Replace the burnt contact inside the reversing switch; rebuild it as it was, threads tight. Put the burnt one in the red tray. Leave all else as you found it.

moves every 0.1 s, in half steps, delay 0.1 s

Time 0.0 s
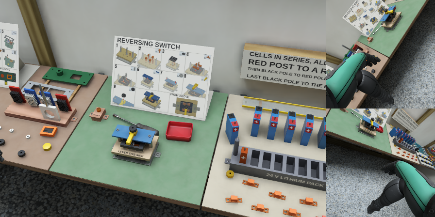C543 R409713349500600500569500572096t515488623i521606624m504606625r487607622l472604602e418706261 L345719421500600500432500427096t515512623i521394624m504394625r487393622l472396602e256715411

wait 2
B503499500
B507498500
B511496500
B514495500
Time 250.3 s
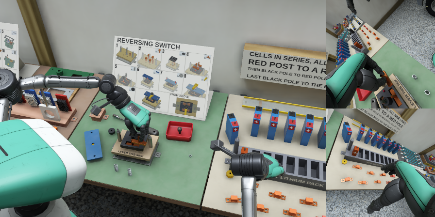C543 R553713396500600499568501573096t515488623i521606624m504606625r487607622l472604602e525703304 L465731459500600500412500548000t515463624i516445626m506455563r490458556l478458551e360678468

L477506579500492502500e490512500
L484546558e497518504
L493566533502498500500e501520504
L496564512e503520505
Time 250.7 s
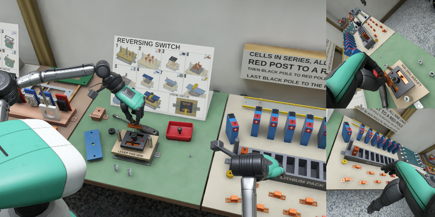C543 R553713396500600499568501573096t515488623i521606624m504606625r487607622l472604602e525704304 L460729477500600499409500542000t515463624i516445626m506455563r490458556l478458551e358680468

L497548504e500514502
L500524500
hold
hold
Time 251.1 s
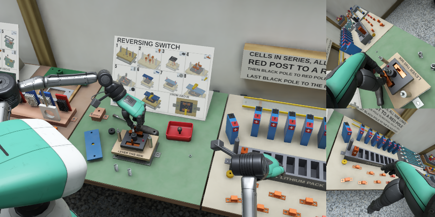C543 R553712397500600499568500573096t515488623i521606624m504606625r487607622l472604602e525703304 L460740479500600500409500542000t515463624i516445626m506455563r490458556l478458551e358683469

hold
hold
hold
L500498500498502500500
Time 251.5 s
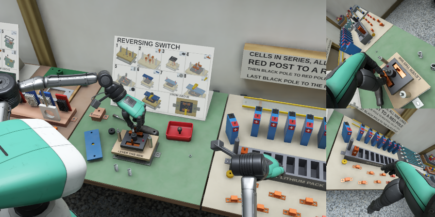C543 R553713396500600499568501573096t515488623i521606624m504606625r487607622l472604602e525703304 L460740479500600500409500542000t515463624i516445626m506455563r490458556l478458551e358683469

L500500500498504498500
L500502500496504497500
L500504500496504497500
L500506500
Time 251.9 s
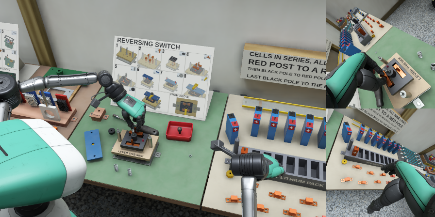C543 R553713396500600499568501573096t515488623i521606624m504606625r487607622l472604602e525703304 L460740479501600499410502543000t515463624i516445626m506455563r490458556l478458551e359684469

L500508500
L500508500
L498510500
L498510500
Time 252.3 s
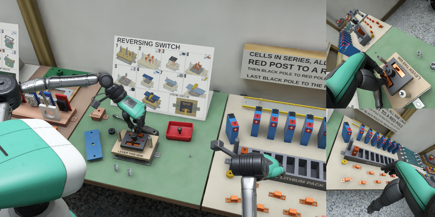C543 R553713396500600499568501573096t515488623i521606624m504606625r487607622l472604602e525703304 L460742479502600498410503544000t515463624i516445626m506455563r490458556l478458551e359685469

L500510500t502491498r499499500
L500510500
L500510500
L500508500
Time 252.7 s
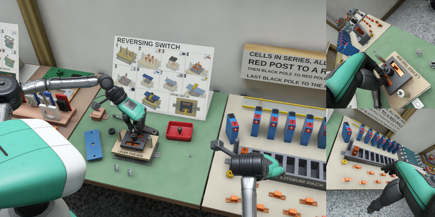C543 R553713396500600499568501573096t515488623i521606624m504606625r487607622l472604602e525703304 L460744479502600498410503544000t516463625i516445626m506455563r490457556l478458551e359686469

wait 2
Lt501493498i501507498
Lt500498499i500502499
Lt500501500i500499500
L500498500t500501500i500499500
Lt500502500i500498500
Lt500502500i500498500
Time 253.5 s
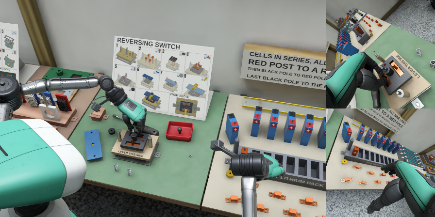C543 R553713396500600499568501573096t515488623i521606624m504606625r487607622l472604602e525703304 L460745479502600498410503544000t515465625i516443626m506455563r490457556l478458551e359686469

Lt500505500i499494500m500500502r500501501l500501501
Lt500508500i499491500m500501505r500501504l501502503
Lm500501504l501502505
Lm500502505r500501507
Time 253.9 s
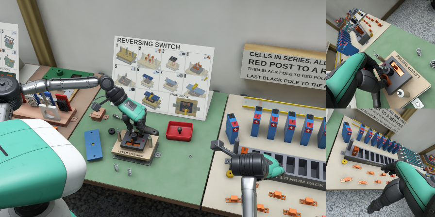C543 R553713396500600499568501573096t515488623i521606624m504606625r487607622l472604602e525703304 L460745479502600498410503544010t515471625i515436626m507456567r490458559l479460553e359686469

Lt500501500m500502504
Lm500501504r500501505l500500502
Lr500500502
Lm500499502l500500502
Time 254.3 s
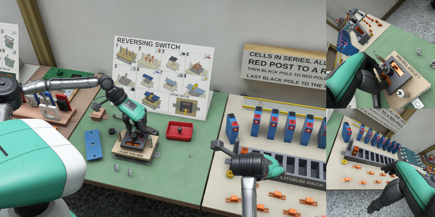C543 R553713396500600499568501573096t515488623i521606624m504606625r487607622l472604602e525703304 L460745479502600498410503544013t515473625i515433626m507458571r490460565l478461557e359686469

L498496500r500500501
L498482500m500499502l500500502
L500464500
L499442496l501500501
L494432489e490476496
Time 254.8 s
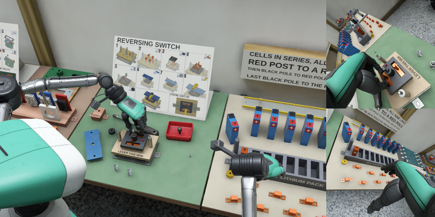C543 R553713396500600499568501573096t515488623i521606624m504606625r487607622l472604602e525703304 L460742479502600498410503544013t515473625i515433626m507457574r490460566l478461559e359685469

L479446466e471480489
L463472443500498502500e454494486
L455508430500496502500e442506482
L451538427502496502500
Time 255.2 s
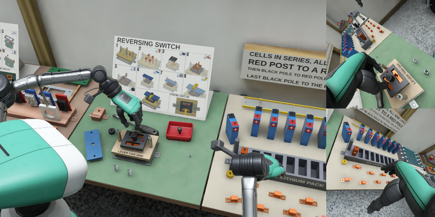C543 R553713397500600499568501573096t515488623i521606624m504606625r487607622l472604602e525704304 L456731472501600498410502544013t515473625i515433626m507457574r490460566l479461560e353682467

L453554427502496502500
L457556430
L461560439500498500500
L468560450500498500500
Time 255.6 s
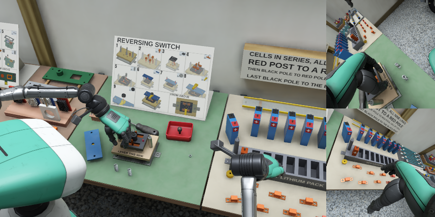C543 R553713396500600499568501573096t515488623i521606624m504606625r487607622l472604602e525704304 L446741458500600500409500541013t515473625i515433626m507457574r490460566l479461560e341686463

L481552470
L492540489
L498522498
hold
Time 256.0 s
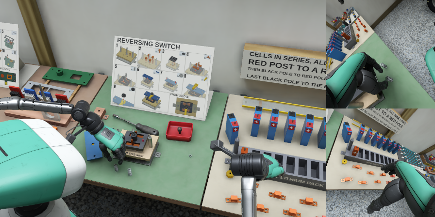C543 R553713396500600499568500573096t515488623i521606624m504606625r487607622l472604602e525703304 L441752451500600500408500540013t515473625i515433626m507457574r490460566l479461560e337690461

hold
hold
L500510500
L500522500
L500528498
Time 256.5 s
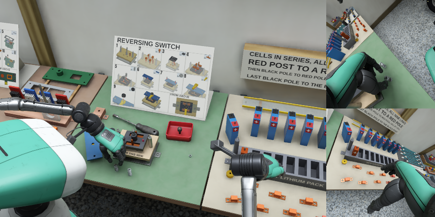C543 R553713396500600499568500573096t515488623i521606624m504606625r487607622l472604602e525703304 L441753451500600500408500540013t515473625i515433626m507457574r490460566l479461560e338691462

L500524500500498500500
L500514500
hold
hold
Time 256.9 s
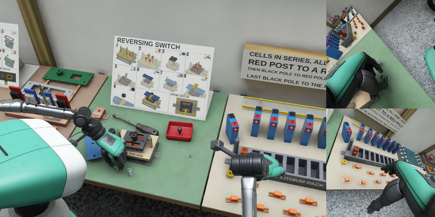C543 R553713396500600499568501573096t515488623i521606624m504606625r487607622l472604602e525703304 L442758451500600500408500540013t515473625i515433626m507457574r490460566l479461560e338692462

hold
hold
L500498502
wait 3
Lt500494500i501507500
hold
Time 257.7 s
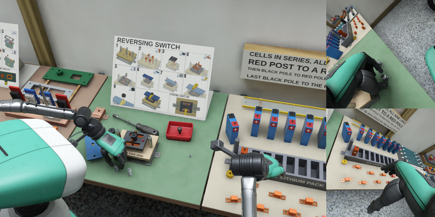C543 R553713396500600499568501573096t515488623i521606624m504606625r487607622l472604602e525703304 L442758451500600500408500540013t515473625i515433626m507457574r490460566l479461560e338691462

Lt500494499i501507499
Lt499494499i500507499
Lt500495500i500506500
Lt500498499i500503499r500500499
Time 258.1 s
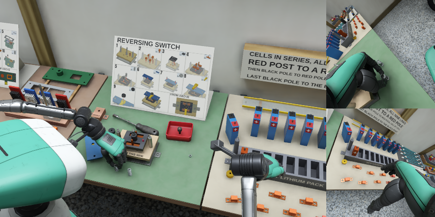C543 R553713396500600499568501573096t515488623i521606624m504606625r487607622l472604602e525703304 L442758451500600500408500539004t515467624i516440626m507457574r490460566l479461560e338691462

Lt501494498i501507497m500500498r500500497l500500498
Lt501493497m500500497
Lt501491498i501508498m500500497r500500497l501500497
Li501507498m500500497r500500497
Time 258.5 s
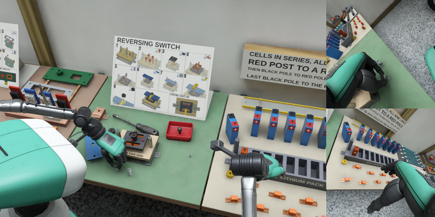C543 R553713396500600499568501573096t515488623i521606624m504606625r487607622l472604602e525703304 L442758451500600500408500539002t515466624i516442625m507457572r490460564l479461558e338691462

L500496500m500500497r500500497l501500498
L500484500m500500497r500500497l500500498
L502466500e500484500
L507442507i501508498m500500497r500499497l500500498e502482498
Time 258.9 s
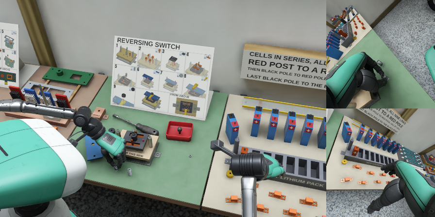C543 R553713396500600499568501573096t515488623i521606624m504606625r487607622l472604602e525703304 L442758451500600500408500540002t515466625i516442626m507456569r490460561l479461556e338691462

L511422518500502502500e506478503
L522414536
L534414550497500504500m500499498r500499499l500499499
L543422562
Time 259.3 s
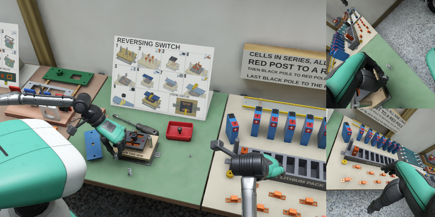C543 R553713396500600499568500573096t515488623i521606624m504606625r487607622l472604602e525704304 L443745454500600500408500540002t515466625i516442626m507456566r490459558l479460553e340687462

L545430570497500506500
L549436575495500505500
L549448573495500505500e572470516
L541492561e559482512
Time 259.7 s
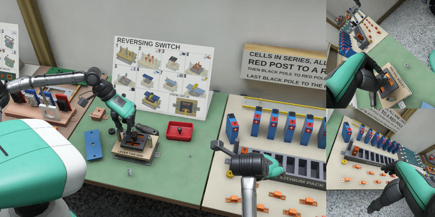C543 R553713396500600499568500573096t515488623i521606624m504606625r487607622l472604602e525704304 L452729467497600497408498540002t515466625i516442626m507455564r490458558l478460553e352681467

L531536548
L516554527
L504546511
L500526502
